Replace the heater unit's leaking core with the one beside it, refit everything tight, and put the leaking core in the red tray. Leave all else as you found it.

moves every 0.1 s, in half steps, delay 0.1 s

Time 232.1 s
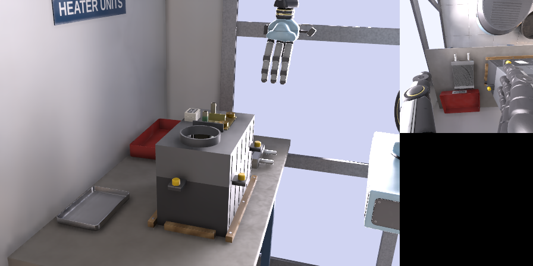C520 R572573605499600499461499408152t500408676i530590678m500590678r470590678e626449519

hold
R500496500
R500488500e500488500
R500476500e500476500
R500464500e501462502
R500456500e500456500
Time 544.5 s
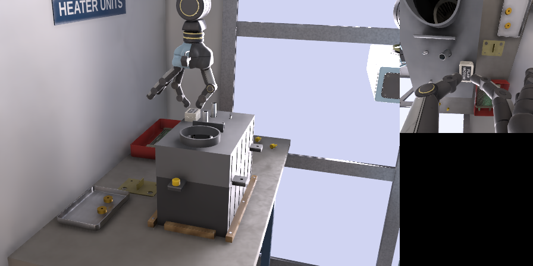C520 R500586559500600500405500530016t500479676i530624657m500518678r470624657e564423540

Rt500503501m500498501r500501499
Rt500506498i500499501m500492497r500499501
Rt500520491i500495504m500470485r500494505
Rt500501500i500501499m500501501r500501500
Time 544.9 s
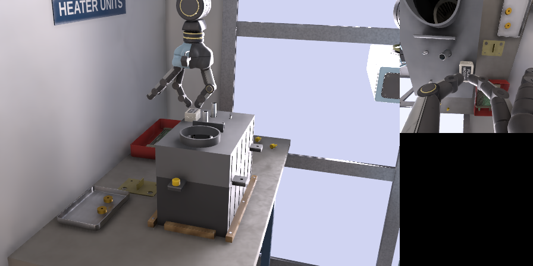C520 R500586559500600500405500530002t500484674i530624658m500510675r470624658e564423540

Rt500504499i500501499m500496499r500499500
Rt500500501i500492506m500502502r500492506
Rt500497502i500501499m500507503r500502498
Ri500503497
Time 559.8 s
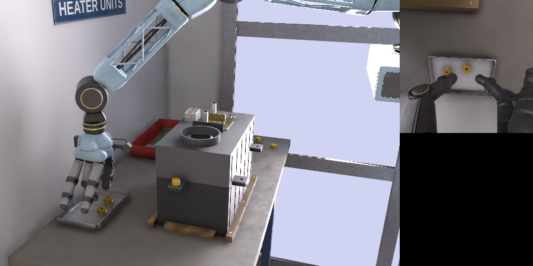C520 R435642519501600500469501405040t500467675i530625657m500531678r470625657e523500534

hold
hold
R502500499
hold
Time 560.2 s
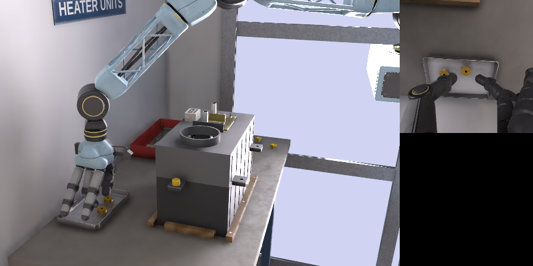C520 R435645519500600500469500405040t500467675i530625657m500531678r470625657e523502534

hold
R500508500
R502518499
R502532499
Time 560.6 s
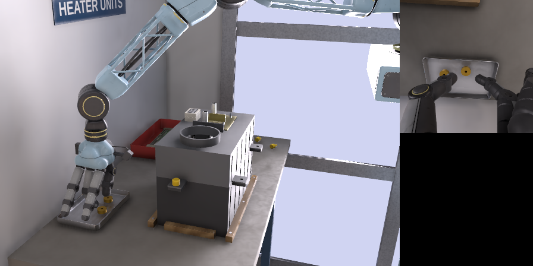C520 R435645519500600500469500405040t500467675i530625657m500531678r470625657e523502534

R502538499502500499500
R502534499
R502526499
hold
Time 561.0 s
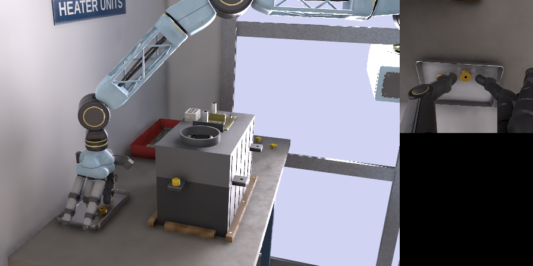C520 R436653518501600501469501405040t500467675i530625657m500531678r470625657e522508533

R501504502
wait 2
Rm500500501
Rt500503500m500498500
Rt500504500m500496500
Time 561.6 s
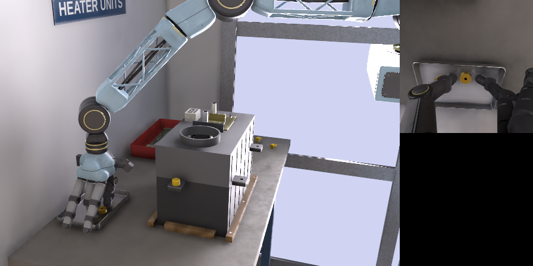C520 R435654519500600501469501405040t500467675i530625657m500530678r470625657e522510533

Rt500504500m500495500
Rt500504500
Rt500504500m500496500
Rt500504500m500496500
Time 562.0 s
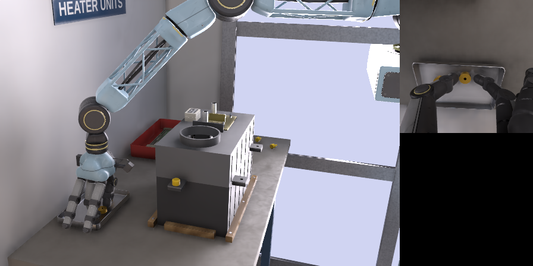C520 R435654519500600501469501405032t500471675i530625657m500526678r470625657e522510533

Rt500504500m500496500
Rt500504500m500496500
Rt500501500m500496500
Rm500498500
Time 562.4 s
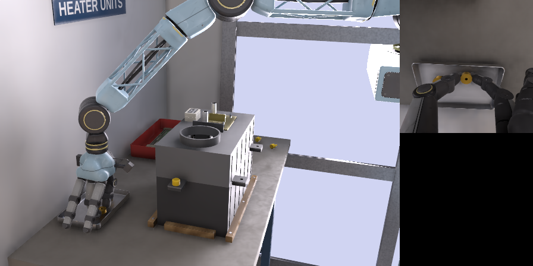C520 R435654519500600501469501405024t500475676i530625657m500523678r470625657e522510533

Rt500504499i500496504m500494498r500496504
Rt500507498i500493506m500490496r500493506
R500492500i500493506m500490496r500493506
R500476500t500508498i500492506m500489497r500492506
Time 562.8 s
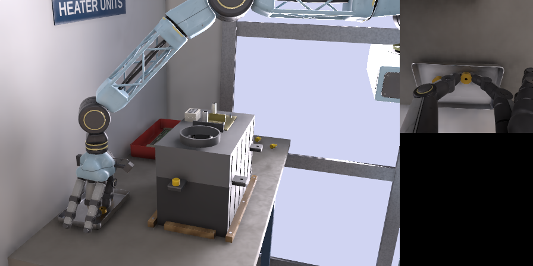C520 R435654519500600501469501405022t500475676i530621660m500521678r470621660e522510533

R500454500i500492506r500492506
R501432502i500492506r500492506
R503408501i500492505m500489496r500492505
R507390502499498498500i500492505r500492505
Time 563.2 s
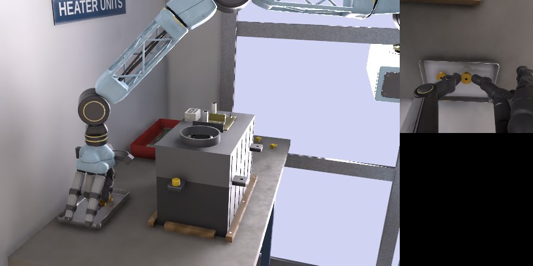C520 R435646519500600501469501405021t500476676i530612667m500521678r470612667e522502533

R514380503499494498500
R522378506499492498500i500493504r500493504
R533382508499488498500
R543386511499486498500
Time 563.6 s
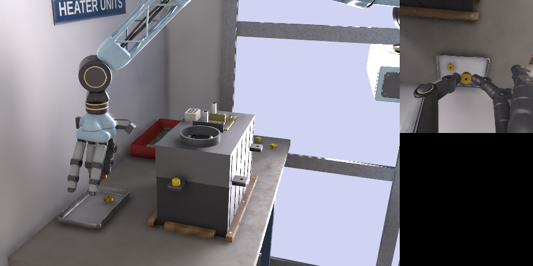C520 R438623519500600500473500404021t500476676i530604672m500521678r470604672e527482536

R555392515499480498500i500497501r500497501
R567398517499476498500
R579410520501472497500i500497501r500498501
R589420523501468497500i500496501r500496501
